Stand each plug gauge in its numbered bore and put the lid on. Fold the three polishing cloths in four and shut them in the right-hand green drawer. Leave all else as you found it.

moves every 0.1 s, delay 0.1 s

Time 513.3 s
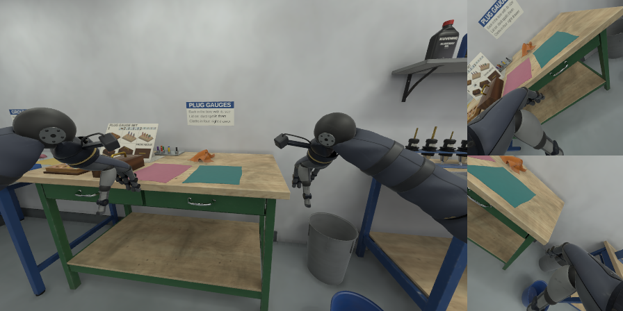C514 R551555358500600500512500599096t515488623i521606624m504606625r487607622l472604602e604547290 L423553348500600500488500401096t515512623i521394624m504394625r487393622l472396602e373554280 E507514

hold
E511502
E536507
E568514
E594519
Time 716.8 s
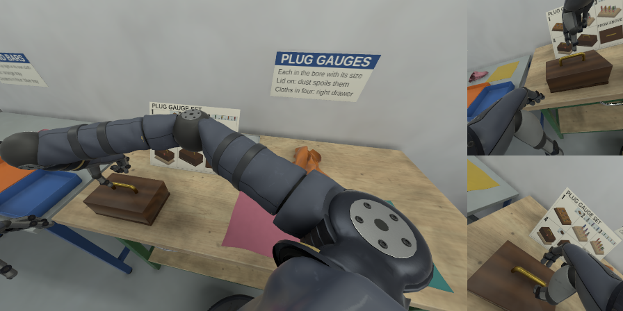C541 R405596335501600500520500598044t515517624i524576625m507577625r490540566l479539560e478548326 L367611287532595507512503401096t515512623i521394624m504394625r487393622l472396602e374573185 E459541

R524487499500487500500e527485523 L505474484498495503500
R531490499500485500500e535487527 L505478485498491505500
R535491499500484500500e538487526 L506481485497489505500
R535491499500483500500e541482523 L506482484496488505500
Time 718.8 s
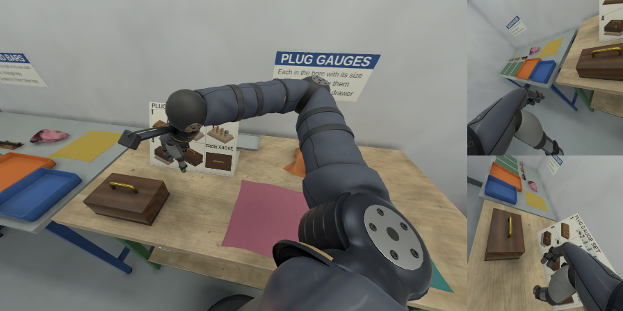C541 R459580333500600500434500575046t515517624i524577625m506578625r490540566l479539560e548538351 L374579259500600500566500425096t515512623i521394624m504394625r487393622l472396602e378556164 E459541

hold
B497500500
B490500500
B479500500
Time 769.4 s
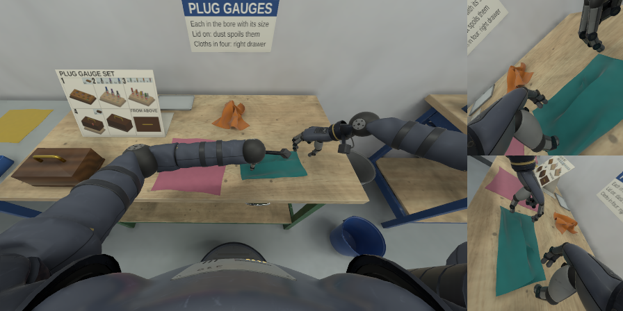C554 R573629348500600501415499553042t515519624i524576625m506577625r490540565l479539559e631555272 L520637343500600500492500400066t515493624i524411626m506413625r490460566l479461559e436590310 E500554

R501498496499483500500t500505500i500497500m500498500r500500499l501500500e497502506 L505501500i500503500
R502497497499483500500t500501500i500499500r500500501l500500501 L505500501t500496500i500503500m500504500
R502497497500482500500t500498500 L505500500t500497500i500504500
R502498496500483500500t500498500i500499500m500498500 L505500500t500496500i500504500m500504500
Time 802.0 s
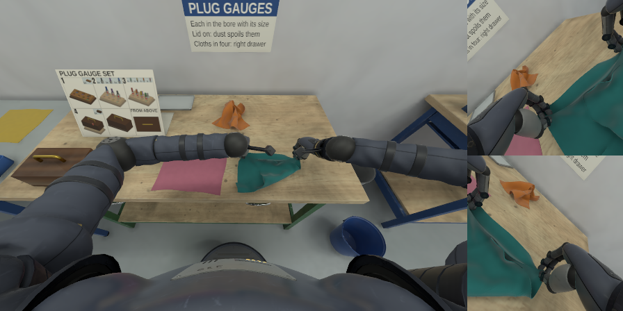C554 R567631343499600502490498599000t517546622i524557625m506555624r490543556l478542551e631555273 L510631345501600501481501402000t518456622i524443625m506447623r490457556l478458551e424583311 E500554

R501468490500499500500e507487486 L501469488t501478489
R501468488500498500500 L500469487501500500500m499510495
R501467487500497500500 L501468486502500500500i498514495
R500467487501497500500 L501468485502500500500
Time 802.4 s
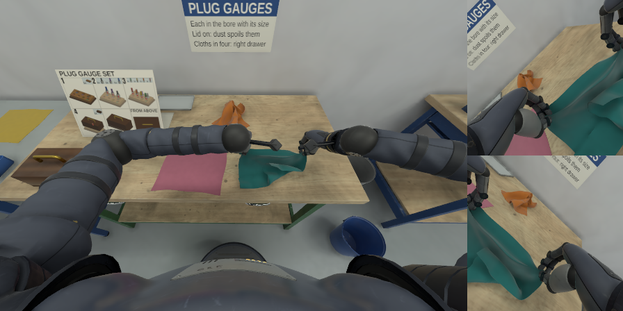C554 R567617338499600503488497599000t517546622i524557625m506555624r490543556l478542551e634551266 L510618340501600502481502402000t517456622i523443625m506447623r490457556l478458551e424578313 E500554

R501466487501496500500 L501467485502500500500e504485506
R501467487500496500500 L501468485502500500500i496514494m500509495e504482507
R501467487500496500500 L501468485502500500500t501478489
R500467486500496500500 L501468485502500500500
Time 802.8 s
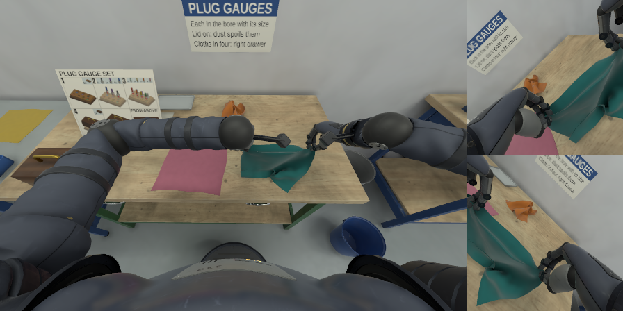C554 R568602332499600504482496598000t517546622i524557625m506555624r490543556l478542551e636548257 L511604333501600506481506402000t518456622i524443625m506449623r490457556l478458551e425572315 E500554

R501466486501497500500 L501468484e507480506
R501467487501497500500 L501468484501500500500t501478489e506469507
R501471488500497500500 L501471486502500500500i498515494e503464507
R501476490500497500500 L501476489e504466504
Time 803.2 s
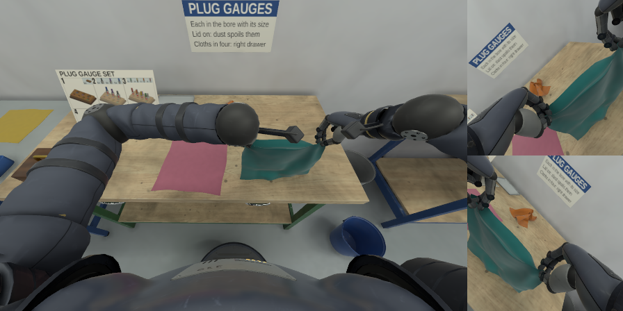C554 R568588327499600505477494597000t517546622i524557625m506555624r490543556l478542551e637547251 L511590327502600508481509402000t518455622i523443625m506449623r490457556l478458551e428563318 E500554

R500482493 L501483493501500500500e503473502
R500489496500499500500 L500489495e501483501
R500496498 Le499492501
hold
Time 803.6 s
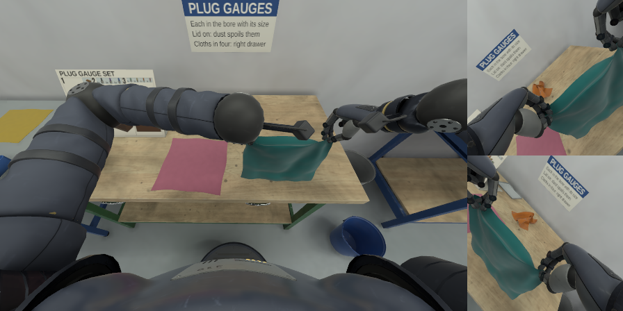C554 R568582324499600506475494597000t517546622i524557625m506555624r490543556l478542551e638547248 L511584324502599510481510402000t519456622i525444625m507449623r490457556l478458551e429552319 E500554

hold
hold
hold
hold
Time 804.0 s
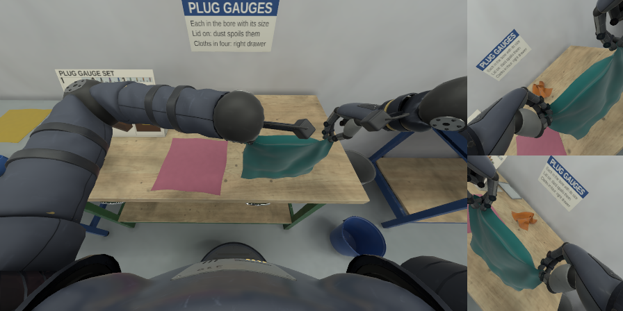C554 R568581324499600505475495597000t517546622i524557625m506555624r490543556l478542551e638547248 L511584324502600510481510402000t519456622i525444625m507449623r490457556l478458551e429550319 E500554

hold
hold
hold
hold
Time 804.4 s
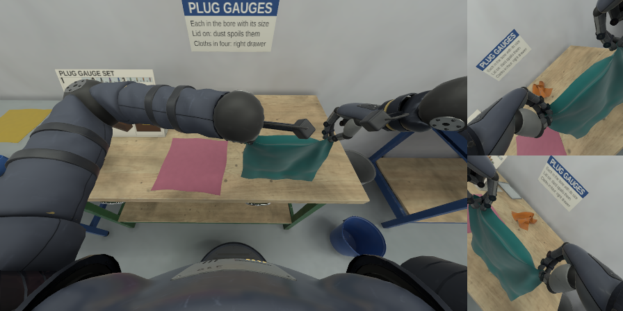C554 R568581324499600505475495597000t517546622i524557625m506555624r490543556l478542551e638547248 L511584324502600510481510402000t519456622i525444625m507449623r490457556l478458551e429550319 E500554

hold
hold
hold
hold
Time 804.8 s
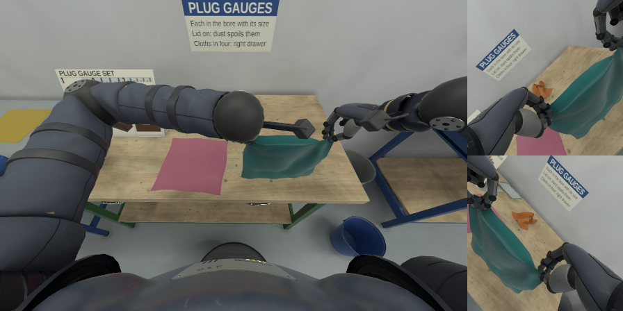C554 R568581324499600505475495597000t517546622i524557625m506555624r490543556l478542551e638547248 L511584324502600510481510402000t519456622i525444625m507449623r490457556l478458551e429550319 E500554

hold
hold
hold
hold
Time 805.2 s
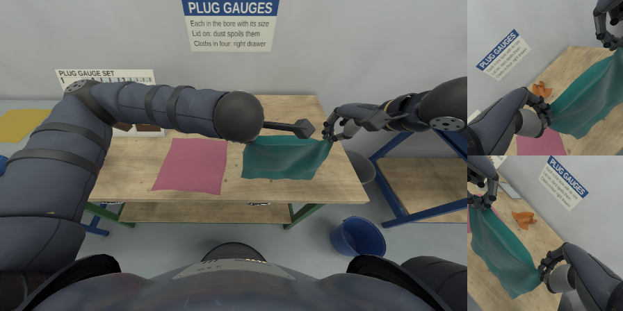C554 R568581324499600505475495597000t517546622i524557625m506555624r490543556l478542551e638547248 L511584324502600510481510402000t519456622i525444625m507449623r490457556l478458551e429550319 E500554

hold
hold
hold
hold
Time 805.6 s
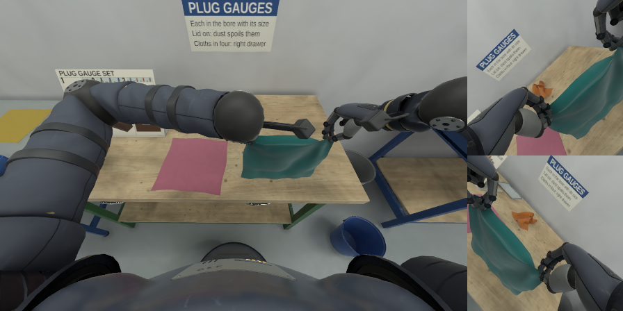C554 R568581324499600505475495597000t517546622i524557625m506555624r490543556l478542551e638547248 L511584324502600510481510402000t519456622i525444625m507449623r490457556l478458551e429550319 E500554

hold
hold
hold
hold
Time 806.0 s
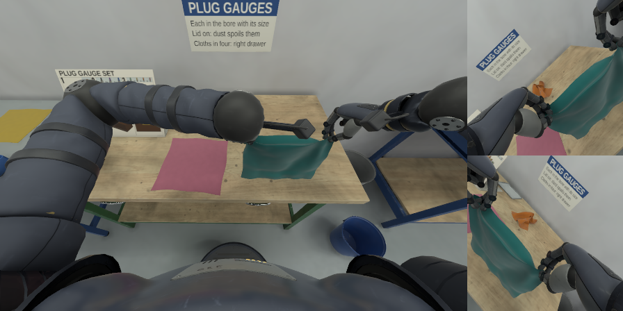C554 R568581324499600505475495597000t517546622i524557625m506555624r490543556l478542551e638547248 L511584324502600510481510402000t519456622i525444625m507449623r490457556l478458551e429550319 E500554

hold
hold
R500503499 L500502498
R500507497499500500500 L500506496e500495500
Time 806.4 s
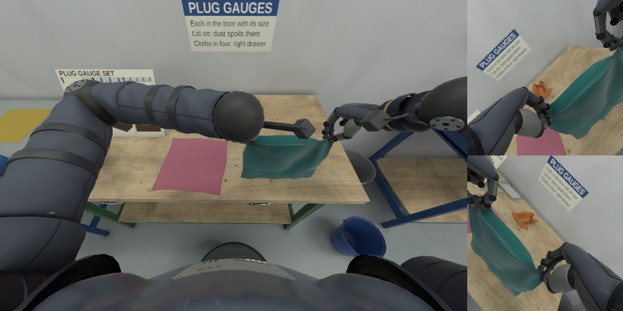C554 R568581324499600505475495597000t517546622i524557625m506555624r490543556l478542551e638547248 L511584324502600510481510402000t519456622i525444625m507449623r490457556l478458551e429550319 E500554

R500514494498500500500 L500512493
R501519493498500499500 L500516491
R501522495497500499500 L500520491
R501523499 L500521496
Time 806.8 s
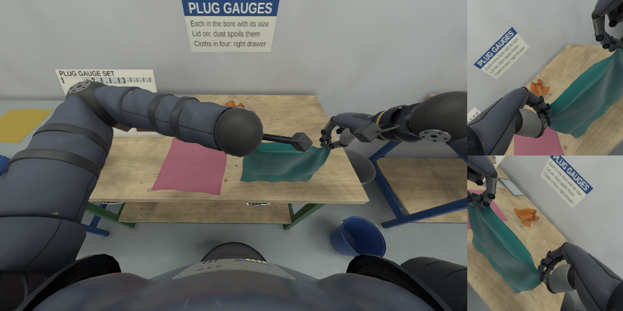C554 R569588322500600503475497597000t517546622i524557625m506555624r490543556l478542551e638548246 L511589321502599510481510402000t519456622i525444625m507449623r490457556l478458551e429551319 E500554

R501521506 L500521505
R501518513499500500500 L500519513
R501516517 L499517517
R501515518 L499516519
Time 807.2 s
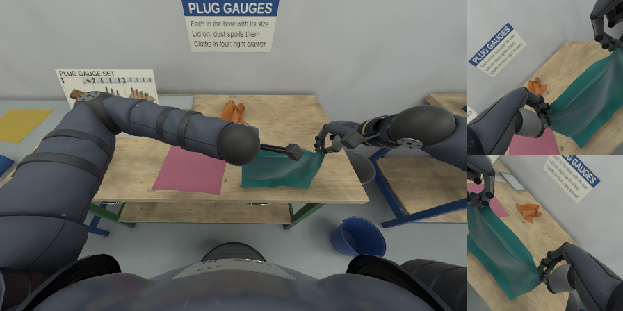C554 R569597325500600500475500597000t517546622i524557625m506555624r490543556l478542551e638549248 L511598324502600510481510402000t519456622i525444625m507449623r490457556l478458551e429556319 E500554

R500514518 L500516519
R500514518e496496515 L500516519t500477489e495505498
R500516519 L500516519e495505498
R501517520 L499517519e495506498
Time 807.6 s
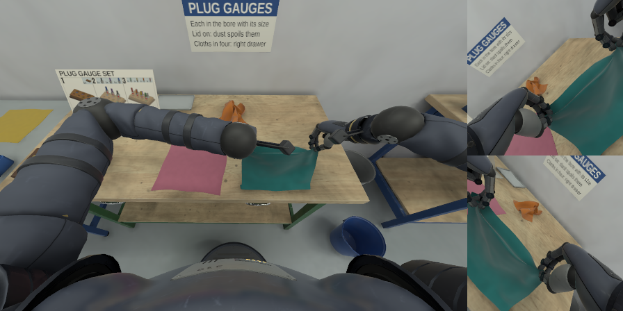C554 R569603333500600500475500597000t517546622i524557625m506555624r490543556l478542551e637548255 L511605332501600510481510402000t519455622i525443625m507449623r490457556l478458551e426560318 E500554

R500519519 L499518519m499509495
R500518519 L499518519i495516494
R500518519 L500517519m498510495
R500518519 L500517519t500477488
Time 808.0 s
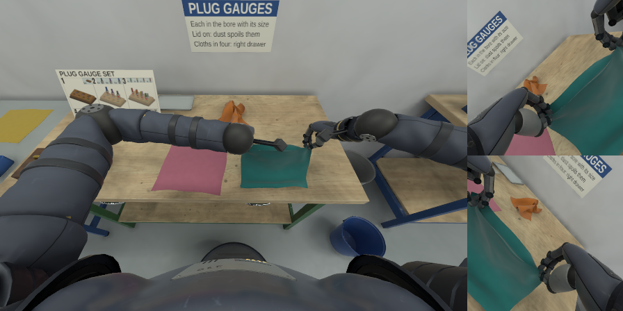C554 R569611341500600500475500597000t517546622i524557625m506555624r490543556l478542551e635548262 L511613340502600509481510402000t519455622i524443626m508449623r490457556l478458551e425563317 E500554

R500518519 L500517519
R500518520 L500518519i497516493
R500518519 L500518519
R500518519 L499517519e500506499
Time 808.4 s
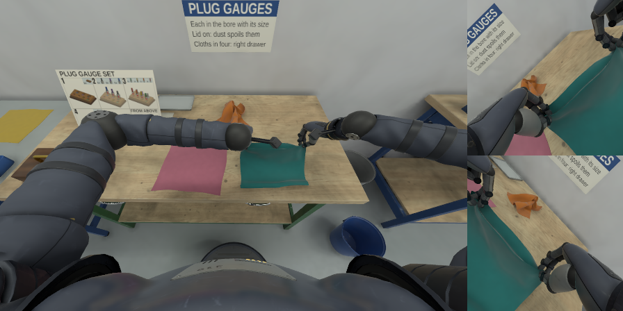C554 R569619350500600500475500597000t517546622i524557625m506555624r490543556l478542551e632550270 L512621348501600509481510402000t517455623i523443626m504451623r490457556l478458551e425567316 E500554

R501518519 L499517518e502503500
R501518519 L500517518
R500518519 L500517519
R500518519 L499518519
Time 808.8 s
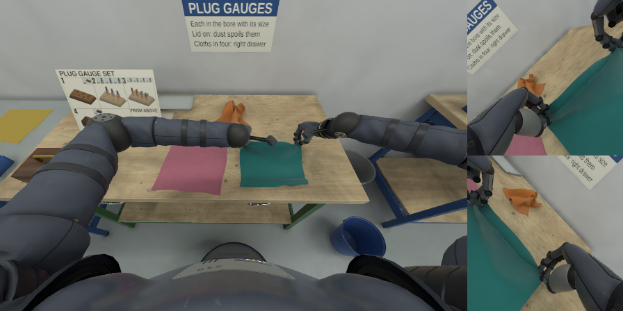C554 R570627358500600500475500597000t517546622i524557625m506555624r490543556l478542551e628552277 L512628356502600509481510402000t517455623i523443626m504451623r490457556l478458551e426569316 E500554

R500518520 L499518519
R500518519e489505516 L500518518
R500517518e489505515 L500516518
R500516516e490506513 L500515516
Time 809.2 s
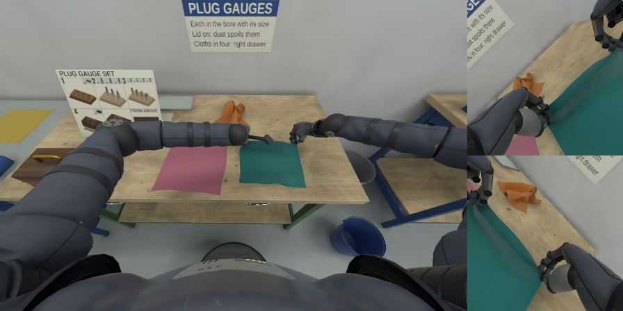C554 R570635366500600500475500597000t517546622i524557625m506555624r490543556l478542551e624555284 L512636364502600509481509402000t517455623i523443626m504451623r490457556l478458551e428573316 E500554

R500514513501502500500e491507511 L499513513498499500500
R500511510501504500500 L500510510496498500500
R500509509500505500500 L500508509495497500500
R500509508500505500500 L500508508495497501500
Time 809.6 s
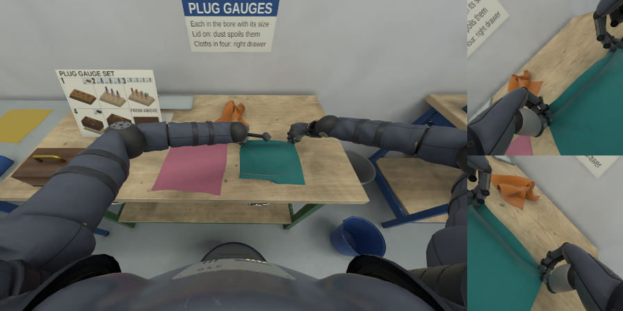C554 R570641371500600500479500598000t517546622i524557625m506555624r490543556l478542551e620557289 L512641370501600505483505402000t517455623i523443626m504451623r490457556l478458551e432575316 E500554

R500507507501505500500 L500507507496498501500
R500506504 L500505505497499501500
R500503502500502499500 L500503502499499500500
hold
